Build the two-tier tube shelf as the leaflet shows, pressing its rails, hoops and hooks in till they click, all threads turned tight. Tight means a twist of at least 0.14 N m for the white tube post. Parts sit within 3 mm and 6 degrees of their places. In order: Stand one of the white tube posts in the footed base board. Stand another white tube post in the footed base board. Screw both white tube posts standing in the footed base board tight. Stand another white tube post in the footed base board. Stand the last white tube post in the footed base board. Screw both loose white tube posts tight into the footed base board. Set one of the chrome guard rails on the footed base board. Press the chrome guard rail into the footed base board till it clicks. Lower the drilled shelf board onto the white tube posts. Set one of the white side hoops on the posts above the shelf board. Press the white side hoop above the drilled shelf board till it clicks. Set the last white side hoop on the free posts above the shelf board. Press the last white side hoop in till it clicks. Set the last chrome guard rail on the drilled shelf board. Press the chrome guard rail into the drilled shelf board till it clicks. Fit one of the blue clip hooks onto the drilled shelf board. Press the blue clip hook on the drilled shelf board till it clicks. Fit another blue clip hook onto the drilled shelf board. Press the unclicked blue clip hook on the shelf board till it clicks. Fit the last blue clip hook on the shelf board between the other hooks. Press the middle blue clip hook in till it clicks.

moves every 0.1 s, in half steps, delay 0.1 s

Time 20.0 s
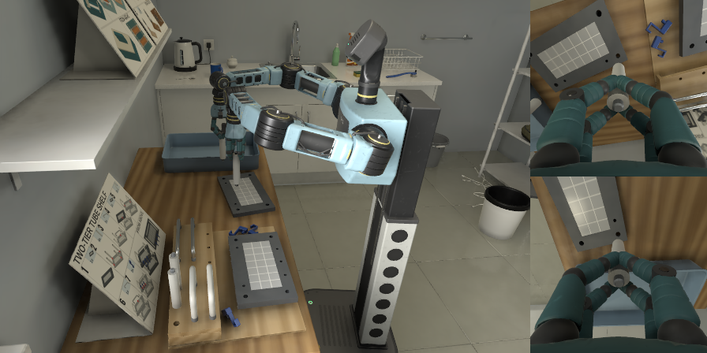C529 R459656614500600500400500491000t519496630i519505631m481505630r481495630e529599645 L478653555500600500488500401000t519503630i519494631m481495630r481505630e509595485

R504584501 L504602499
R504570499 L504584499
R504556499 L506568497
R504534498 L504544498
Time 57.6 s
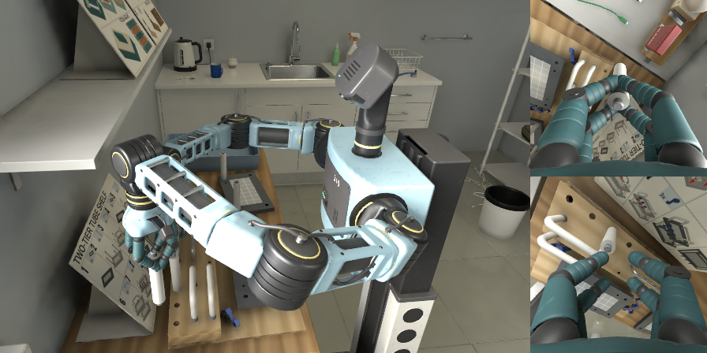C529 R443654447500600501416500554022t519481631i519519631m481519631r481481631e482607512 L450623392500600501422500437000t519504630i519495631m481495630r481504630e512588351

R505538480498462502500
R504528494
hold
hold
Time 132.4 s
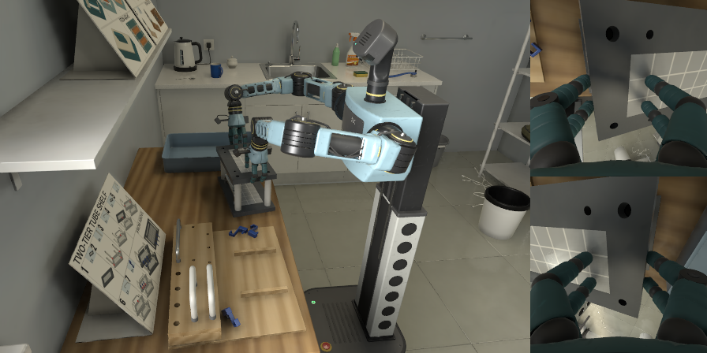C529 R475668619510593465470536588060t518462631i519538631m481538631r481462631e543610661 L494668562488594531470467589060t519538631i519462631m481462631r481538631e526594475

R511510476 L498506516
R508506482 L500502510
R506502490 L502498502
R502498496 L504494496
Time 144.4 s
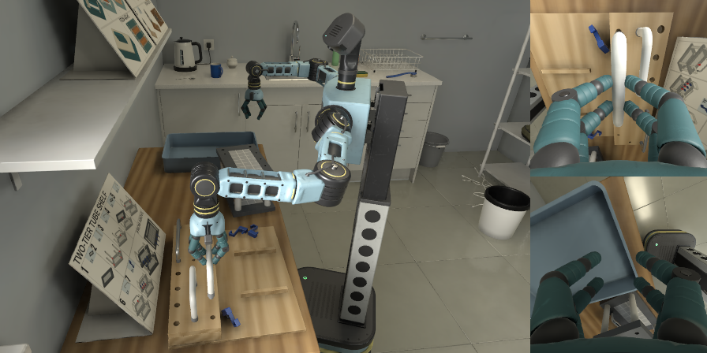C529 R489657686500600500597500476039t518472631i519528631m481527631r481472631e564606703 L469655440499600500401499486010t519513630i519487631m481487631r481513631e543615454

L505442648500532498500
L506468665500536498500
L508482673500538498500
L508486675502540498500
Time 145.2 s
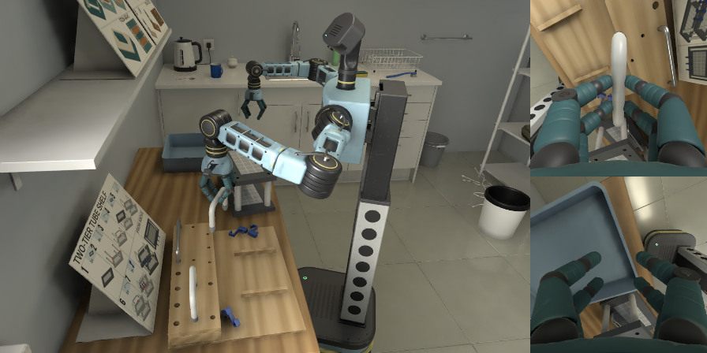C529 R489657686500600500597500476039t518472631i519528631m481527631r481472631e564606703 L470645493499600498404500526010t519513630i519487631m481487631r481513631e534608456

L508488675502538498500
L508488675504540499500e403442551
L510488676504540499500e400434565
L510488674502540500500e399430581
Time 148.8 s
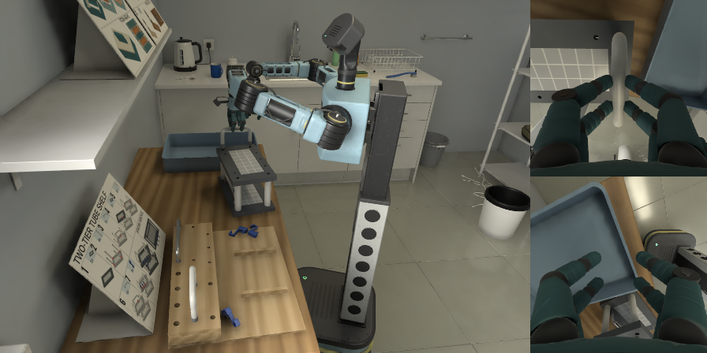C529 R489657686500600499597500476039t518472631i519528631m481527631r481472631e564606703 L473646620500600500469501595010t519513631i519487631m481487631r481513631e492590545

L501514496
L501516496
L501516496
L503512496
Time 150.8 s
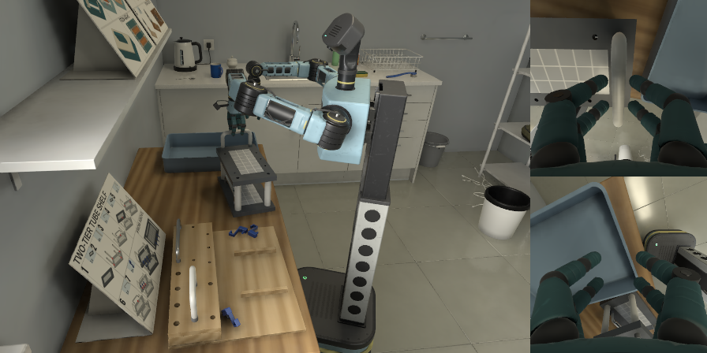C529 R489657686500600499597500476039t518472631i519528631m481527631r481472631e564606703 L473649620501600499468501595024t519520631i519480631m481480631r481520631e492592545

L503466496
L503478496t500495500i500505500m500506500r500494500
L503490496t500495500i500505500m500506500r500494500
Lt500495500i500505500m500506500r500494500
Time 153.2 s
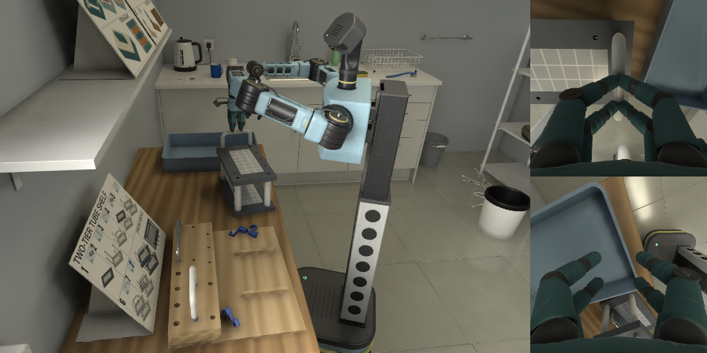C529 R490657686500600500597500476039t518472631i519528631m481527631r481472631e564606703 L473647619500600501468499595000t519506631i519494631m481494631r481506631e492590545

L503486496
L503472496
L503466496
L505466497t500494498i500510496m500512495r500489495
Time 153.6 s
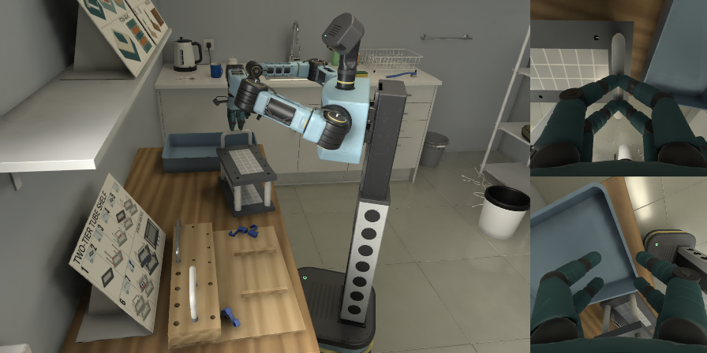C529 R489658686500600499597500476039t518472631i519528631m481527631r481472631e564606703 L473645620500600500468500595000t519505631i519493631m481494632r481506632e492589545

Lt500493497i500511495m500513494r500487494
Lt500492497i500512495m500514493r500486493
Lt500492496i500514494m500515492r500485492
Lt500491495i500515492m500517491r500483491
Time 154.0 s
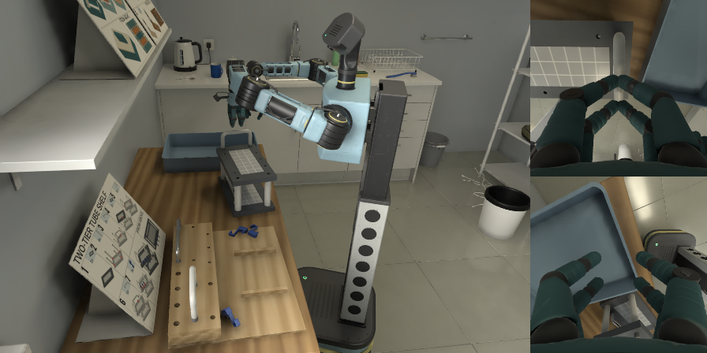C529 R489657686500600499597500476039t518472631i519528631m481527631r481472631e564606703 L473641620500600500468500595000t519505631i519494631m481494632r481505632e493587545

L501498496t500490495i500516492m500518491r500482491
Lt500496499i500507497m500509496r500491496
L501500484500498500500t500499499i500504498m500506497r500494497
L500504461500494500500t500507500i500495499m500496498r500504498
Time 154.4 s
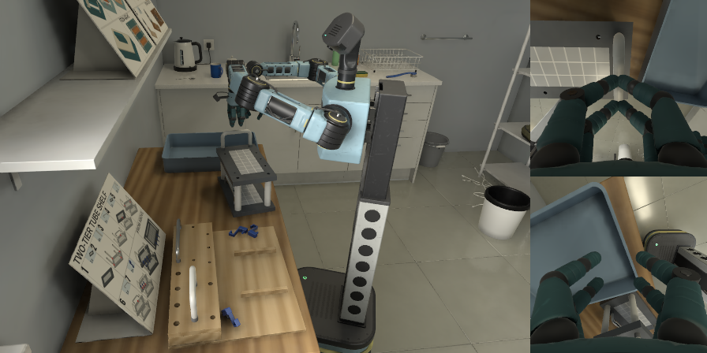C529 R490657686500600499597500476039t518472631i519528631m481527631r481472631e564606703 L473641619500600500468500595000t519506631i519493631m481494632r481506632e493587545

L495508427500486500500t500516500i500486500m500485499r500515499
L492510392500476500500t500517500i500483500m500482499r500518499
L490512363500470500500m500486500r500514500
L490514345500466500500t500505500i500493500
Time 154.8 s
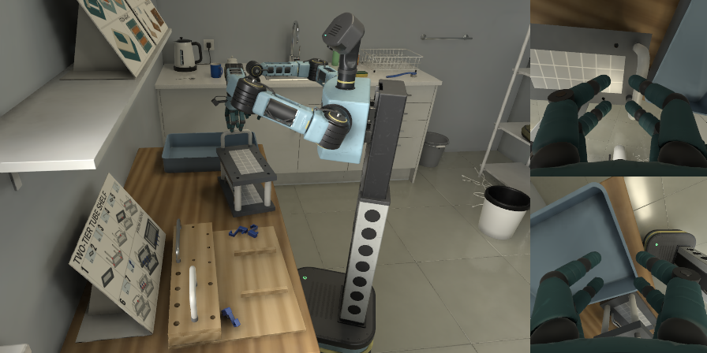C529 R489657686500600499597500476039t518472631i519528631m481527631r481472631e564606703 L472643605500600500458500591027t519522631i519479631m481479631r481521631e489586530

L490516336500466500500t500501500i500498500m500498500
L488518334498464500500e517504352
L488518334498464500500e531508355
L488518334498464498500t500499500m500501500r500499500e542514362
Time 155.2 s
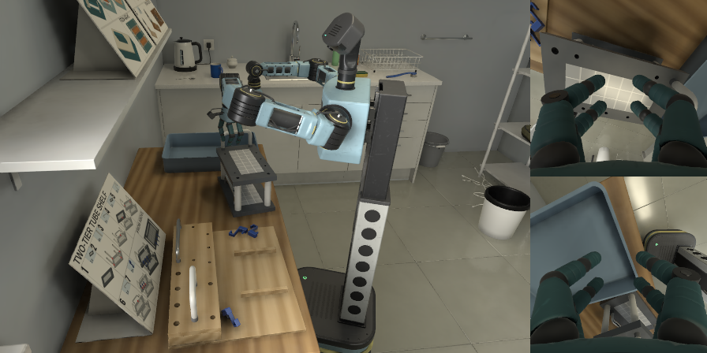C529 R489657686500600499597500476039t518472631i519528631m481527631r481472631e564606703 L470646579499600501441499581031t519524631i519477631m481477631r481524631e491586505

L488518334498464498500e551522364
L488518332498462498500
L488518332498462500500
L488518332498464500500
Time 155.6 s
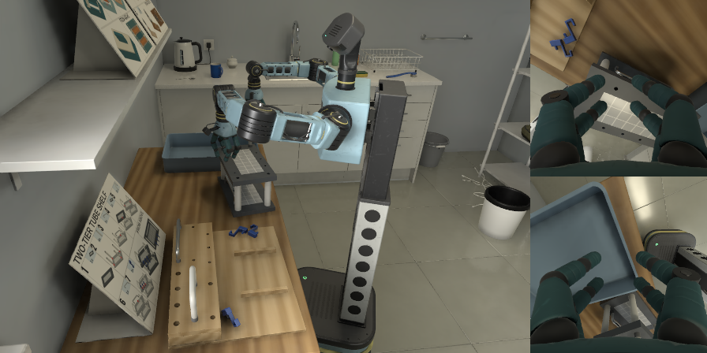C529 R489657686500600499597500476039t518472631i519528631m481527631r481472631e564606703 L468648555500600501428499569030t519523631i519477631m481477631r481523631e498589487

L488518334498464500500
L488518334498464500500
L488518334498464500500
L488518334496464499500
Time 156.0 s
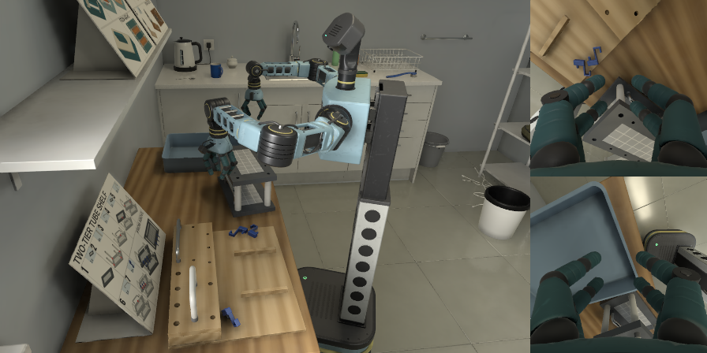C529 R489657686500600499597500476039t518472631i519528631m481527631r481472631e564606703 L465652525499600501414499551030t519523631i519477631m481477631r481523631e515599466

L490518334496464499500
L490518334496462499500
L488516332498462500500
L488516332498462500500
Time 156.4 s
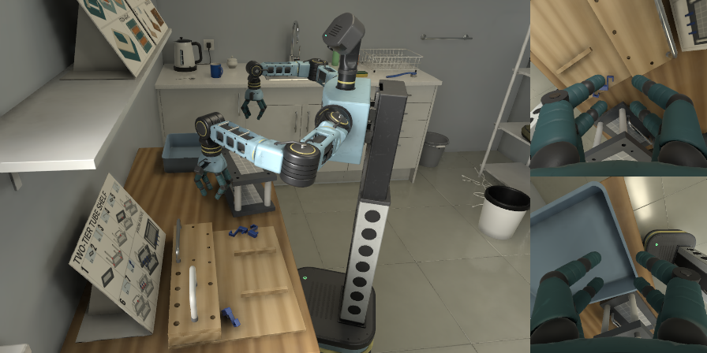C529 R489657686500600499597500476039t518472631i519528631m481527631r481472631e564606703 L463655499500600501405499532030t519523631i519477631m481477631r481523631e528606458

L488516332498464500500
L488518332498464500500
L488518332496464501500e524516495
L488518334496464501500e511510498
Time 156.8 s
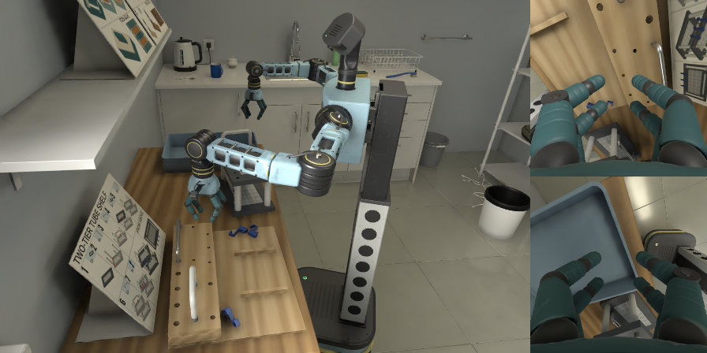C529 R489657686500600500597500476039t518472631i519528631m481527631r481472631e564606703 L460658472500600501401500512030t519523631i519477631m481477631r481523631e535610456

L490518334496464501500e498504502
L490516334498464500500e485494505
L491520347498466502500
L491530367498470502500
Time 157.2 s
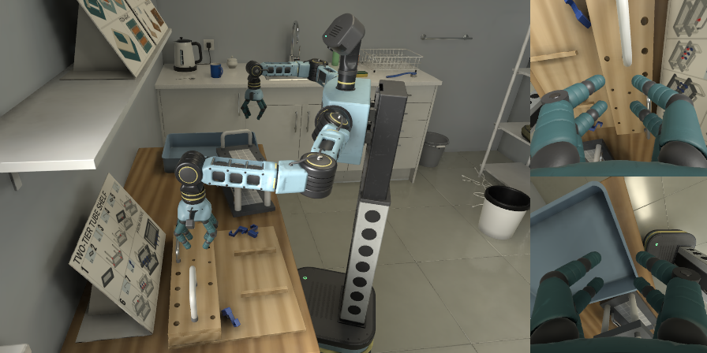C529 R489657686500600500597500476039t518472631i519528631m481527631r481472631e564606703 L458661445500600501400500492030t519523631i519477631m481477631r481523631e534610456

L494538403496478501500
L496546440
L500540471496494501500
L500526490
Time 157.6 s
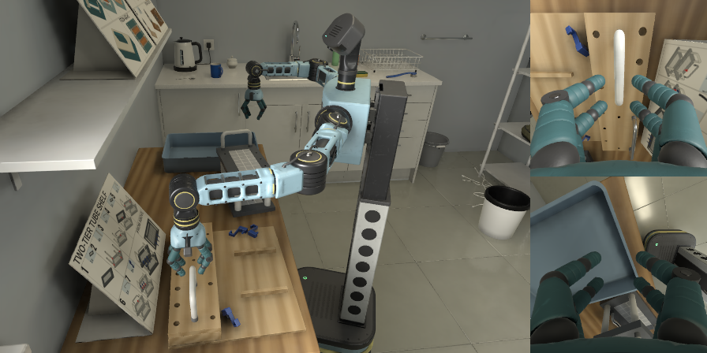C529 R489657686500600500597500476039t518472631i519528631m481527631r481472631e564606703 L457668433500600500402500483030t519523631i519477631m481477631r481523631e530609458

hold
hold
hold
hold
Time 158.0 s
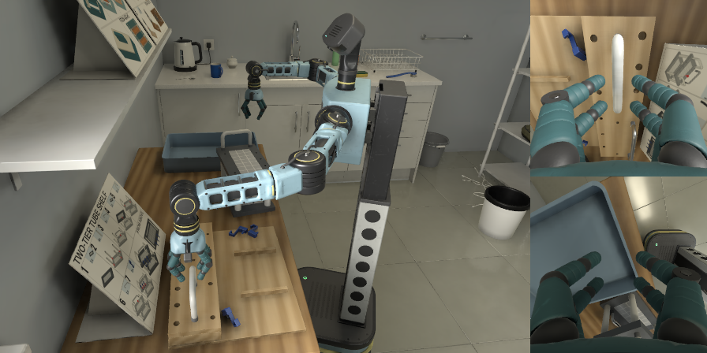C529 R489657686500600500597500476039t518472631i519528631m481527631r481472631e564606703 L457669432500600500402500482030t519523631i519477631m481477631r481523631e530609458

hold
L503498505
L503498507
hold
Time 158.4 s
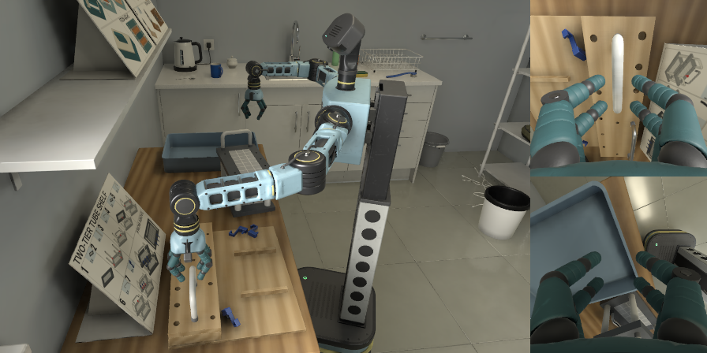C529 R489657686500600500597500476039t518472631i519528631m481527631r481472631e564606703 L457669433500600499402499482030t519523631i519477631m481477631r481523631e530609458

hold
hold
L504514501
L504532501t500496500i500505500m500504500r500496500
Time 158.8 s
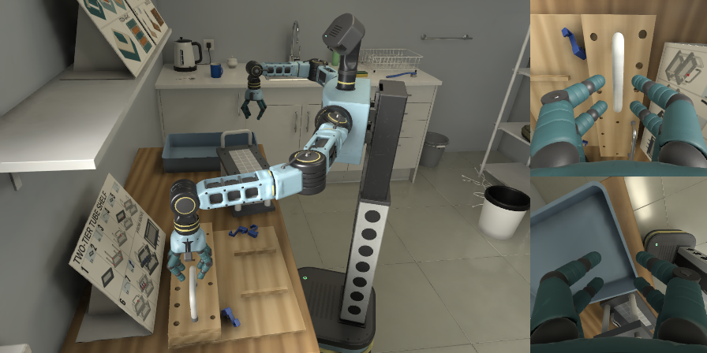C529 R489657686500600500597500476039t518472631i519528631m481527631r481472631e564606703 L457670433499600499402499482030t519523631i519477631m481477631r481523631e530609458

L504544501
L504542501t500496500m500504500r500496500
L504528501t500496500i500505500m500504500r500496500
L502514500t500496500i500505500m500504500r500496500
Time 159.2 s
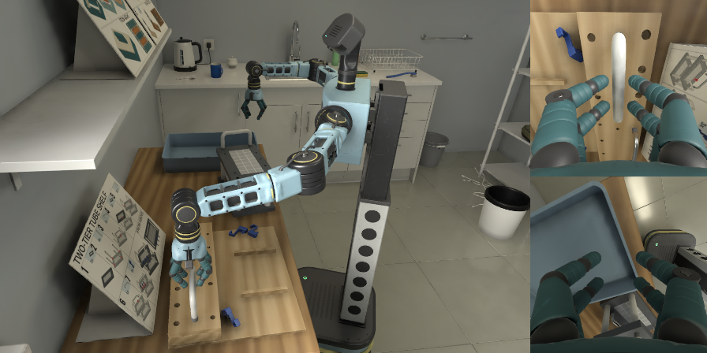C529 R489657686500600500597500476039t518472631i519528631m481527631r481472631e564606703 L457677433500600499402500482020t519518631i519482631m481482631r481518631e529610458

Lt500496500m500504500r500496500
Lt500496500i500505500m500504500r500496500
Lt500500501i500502500m500504500r500496500
Lt500499500m500501500r500499500
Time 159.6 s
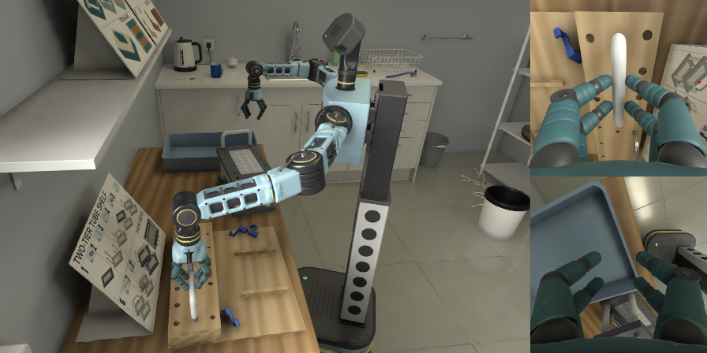C529 R489657686500600500597500476039t518472631i519528631m481527631r481472631e564606703 L457677433500600499402499482013t519515631i519485631m481485631r481515631e529610458

Lt500493497i500510496m500509496r500491496
Lt500487494i500519492m500517492r500482492
Lt500484492i500524487m500523488r500477488
Lt500485493i500523488m500522489r500478489
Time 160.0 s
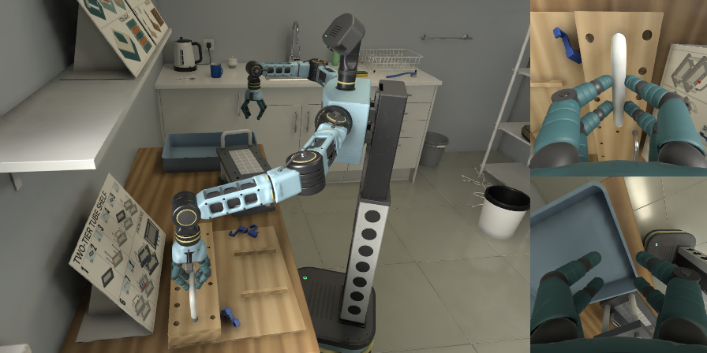C529 R489657686500600500597500476039t518472631i519528631m481527631r481472631e564606703 L457678433500600499402499482010t519513630i519487631m481487630r481513630e529610458

hold
hold
L504474503
L506452509502502500500
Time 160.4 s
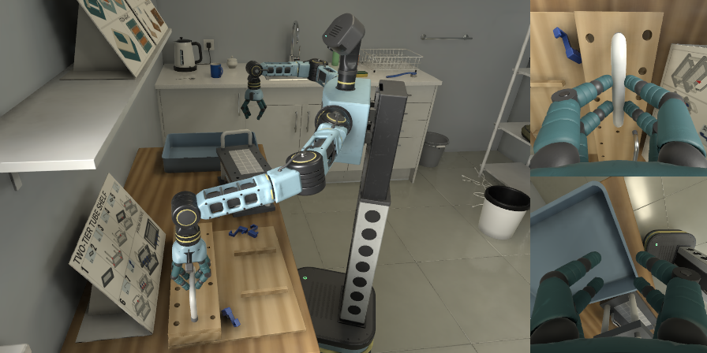C529 R489657686500600500597500476039t518472631i519528631m481527631r481472631e564606703 L457677433500600499402500482010t519513630i519487631m481487630r481513630e529610458

L514432540502512500500
L525428575500524500500
L534436611500536500500
L541446635500544500500
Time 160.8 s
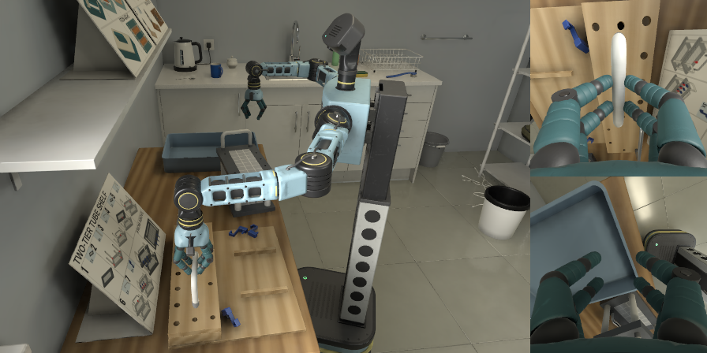C529 R489657686500600500597500476039t518472631i519528631m481527631r481472631e564606703 L459668440499600500401499490010t519513630i519487631m481487630r481513630e534610456

L544454648500548498500
L545458655500548498500e525512497
L545460655500550498500
L547462655502550498500
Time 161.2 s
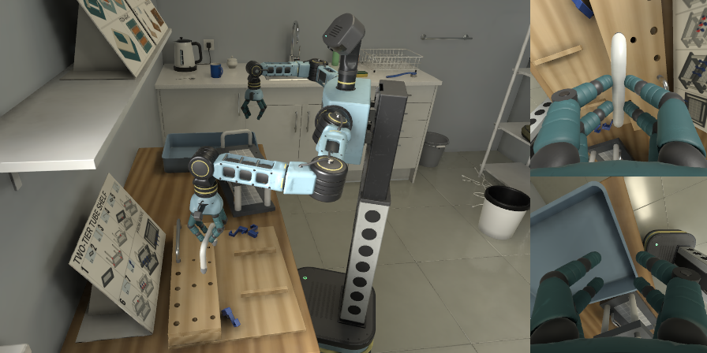C529 R489657686500600500597500476039t518472631i519528631m481527631r481472631e564606703 L466660463499600499401499516010t519513630i519487631m481487630r481513630e542612454

L547462655502550498500
L547462655502550498500
L547462655502550498500
L547462655502550498500
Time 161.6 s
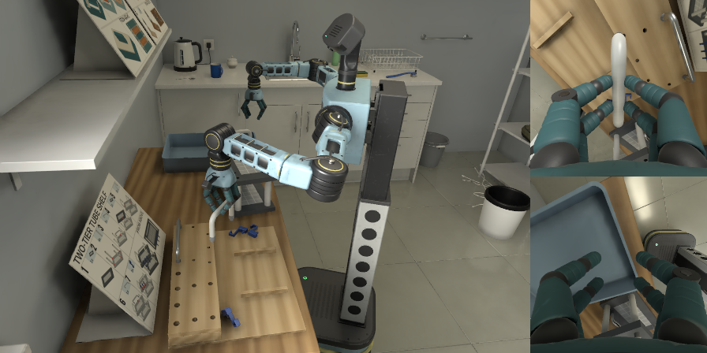C529 R489657686500600500597500476039t518472631i519528631m481527631r481472631e564606703 L474653491499600499411499546010t519513630i519487631m481487630r481513630e540611455

L547462655503550496500
L547462655503550496500
L547462655503550496500
L547462655502550498500e404446547
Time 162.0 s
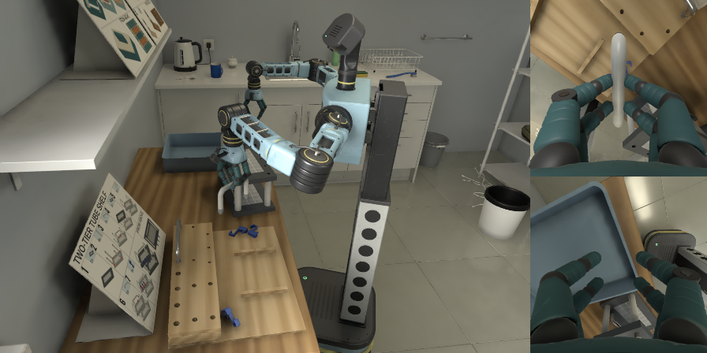C529 R489657686500600500597500476039t518472631i519528631m481527631r481472631e564606703 L481647516499600499427500568010t519513630i519487631m481487630r481513630e528606458

L547462655502550498500
L547462653502550498500
L548462651502548498500
L545468644502546498500
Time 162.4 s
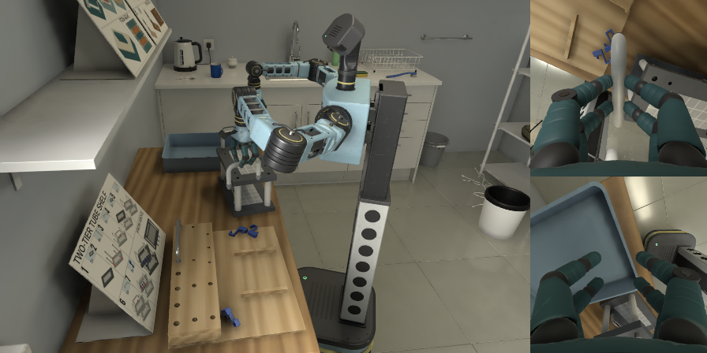C529 R489657686500600500597500476039t518472631i519528631m481527631r481472631e564606703 L487641541499600499449500586010t519513630i519487631m481487630r481513630e512596470

L539488625502540498500
L530512598502532498500e440472579
L522534562502520498500e463490551
L512544529
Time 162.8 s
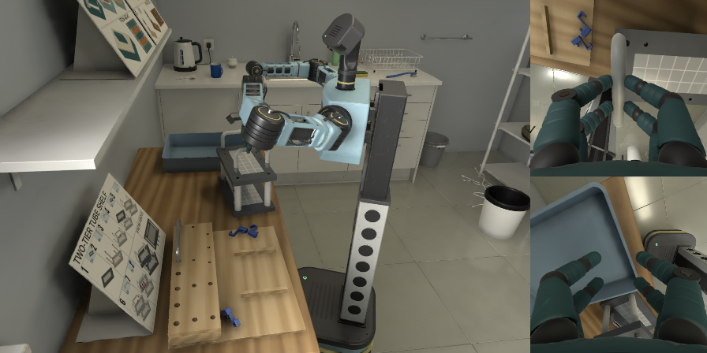C529 R489657686500600500597500476039t518472631i519528631m481527631r481472631e564606703 L492641559499600499466501594010t519513630i519487631m481487630r481513630e501590483

L506536509
L504520501
hold
hold
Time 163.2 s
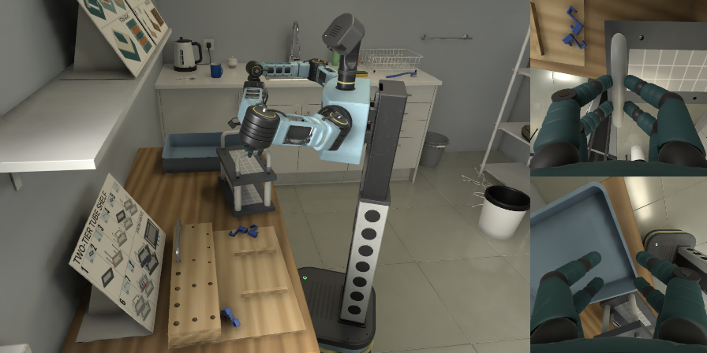C529 R489657686500600500597500476039t518472631i519528631m481527631r481472631e564606703 L493645560500600500468500595010t519513630i519487631m481487630r481513630e499591484

hold
hold
hold
L501500496
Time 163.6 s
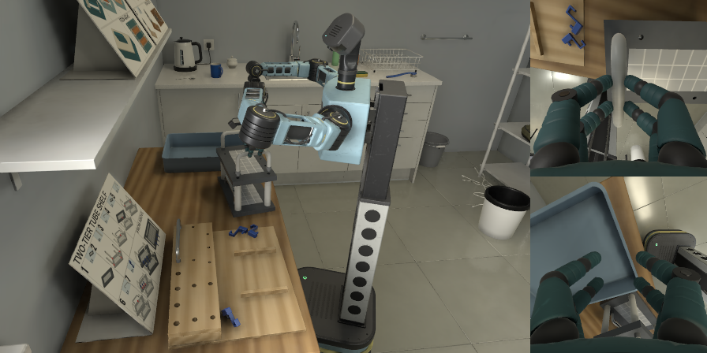C529 R489657686500600499597500476039t518472631i519528631m481527631r481472631e564606703 L493645560500600500468500595010t519513630i519487631m481487630r481513630e499591484

hold
L501500496
hold
hold
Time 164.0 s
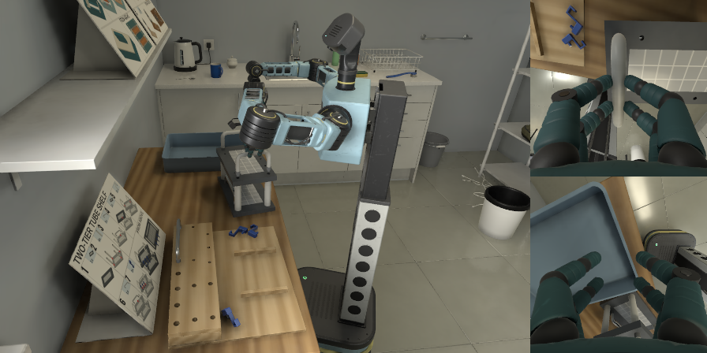C529 R489657686500600499597500476039t518472631i519528631m481527631r481472631e564606703 L493646560500600500468500595010t519513630i519487631m481487630r481513630e500591484

L502502498500502500500
L500508498
L500512498
L502516498500502502500t500487494i500523488
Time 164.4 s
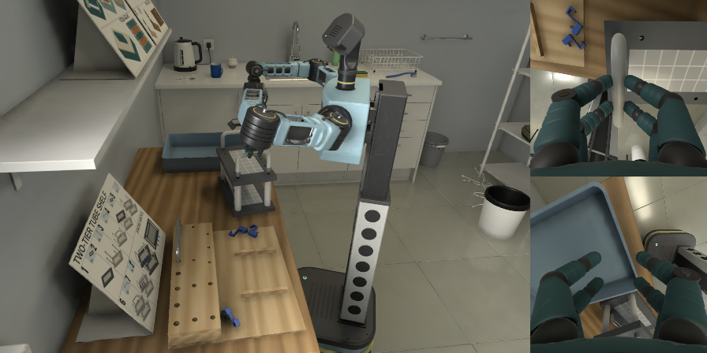C529 R489657686500600499597500476039t518472631i519528631m481527631r481472631e564606703 L493647560500600500469500595010t519513630i519487631m481487630r481513630e500591484

L502518498
L502518498
L502512498500500500500
hold
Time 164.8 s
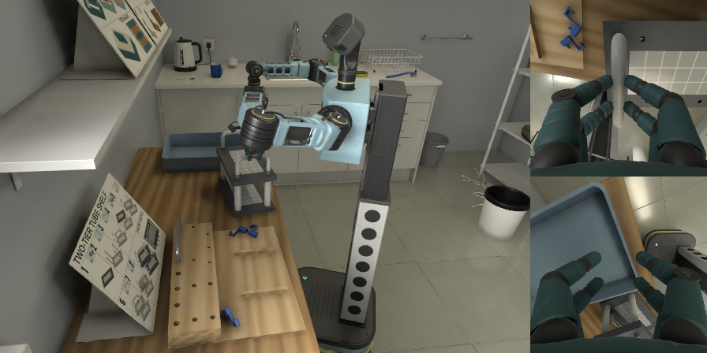C529 R489657686500600499597500476039t518472631i519528631m481527631r481472631e564606703 L493650560499600500469500595010t519513630i519487631m481487630r481513630e499592484

hold
hold
L502500498t500490496i500518492m500517493r500484493
Lt500496499i500506498m500506498r500494498
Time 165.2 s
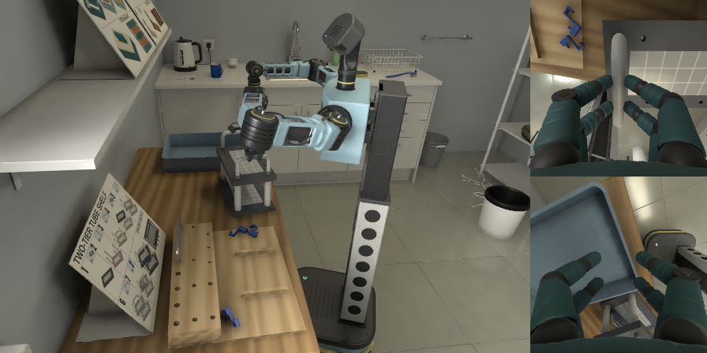C529 R489657686500600499597500476039t518472631i519528631m481527631r481472631e564606703 L493650560499600500469500595010t519513630i519487631m481487630r481513630e499593484

Lt500501500i500499500m500499500r500501500
Lt500503500i500497500m500497500r500503500
Lt500504500i500496500m500496500r500504500
hold
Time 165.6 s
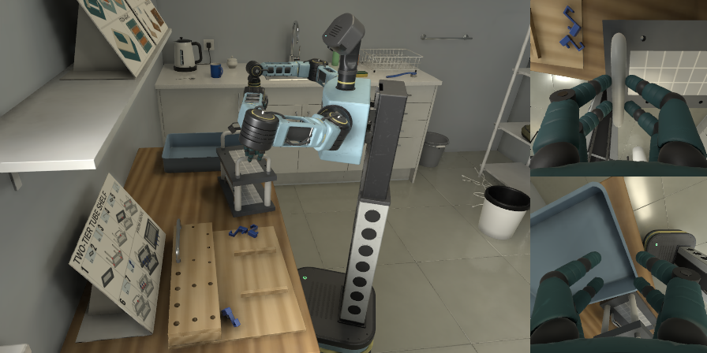C529 R489657686500600499597500476039t518472631i519528631m481527631r481472631e564606703 L493650560499600500469500595016t519516630i519484631m481484631r481516631e499593484

Li500497500
Lt500502500m500498500r500502500
hold
Li500499500r500502500
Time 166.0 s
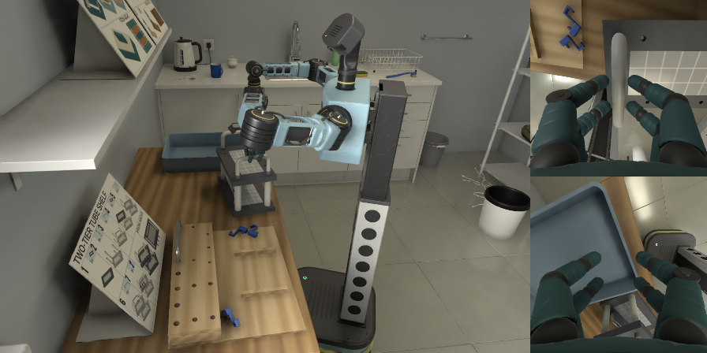C529 R489657686500600499597500476039t518472631i519528631m481527631r481472631e564606703 L493650560499600500469500595022t519519631i519481631m481481631r481519631e499593484

L500496498m500499500
L501482496t500501500
L501466496t500496500i500505500m500504500r500496500
L503466496
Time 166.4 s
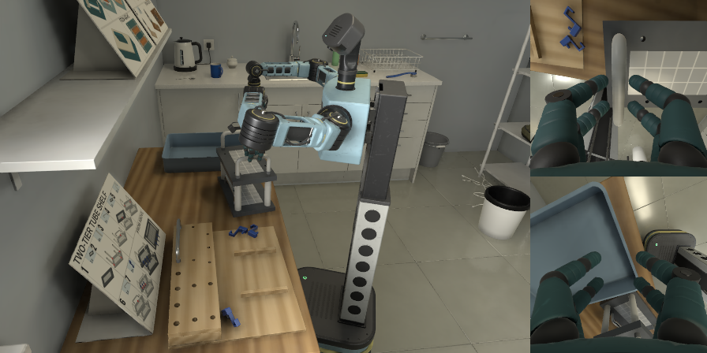C529 R489657686500600499597500476039t518472631i519528631m481527631r481472631e564606703 L493648560499600500469500595021t519519631i519481631m481481631r481519631e499592484

L502478498i500505500
L502492498500498498500t500496500i500505500m500504500r500496500
L500502498i500505500m500504500r500496500
L500506498t500496500i500505500m500504500r500496500
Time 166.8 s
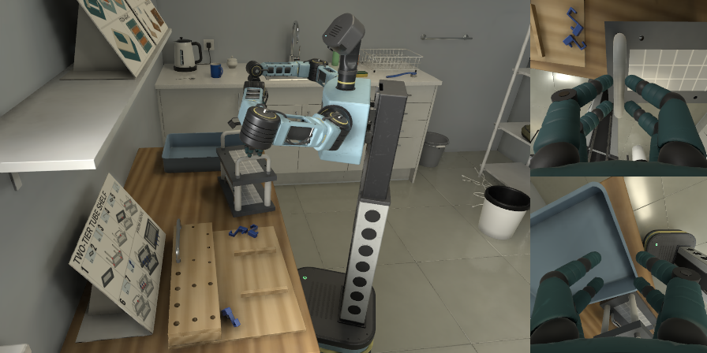C529 R489657686500600499597500476039t518472631i519528631m481527631r481472631e564606703 L493645560500600500468500595010t519513631i519488631m481486631r481514631e500591484

L502508498500500500500t500496500i500505500m500504500r500496500
L502512498t500496500i500505500m500504500r500496500
L502514498t500496500i500505500m500504500r500496500
L502516498t500496500i500504500m500504500r500496500
